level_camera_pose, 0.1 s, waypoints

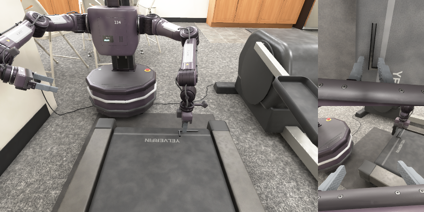R -434 357 681, 73 52 44, 56 -8 -83, 110. L 141 633 740, 0 100 0, -1 0 -100, 29. Camera 844, 1 56 83, 100 -1 0
R392589420573552544556492417110 L535658435500600500499500400029

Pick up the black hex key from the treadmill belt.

R392589420574551544555493417110 L536660435479598500499500400029
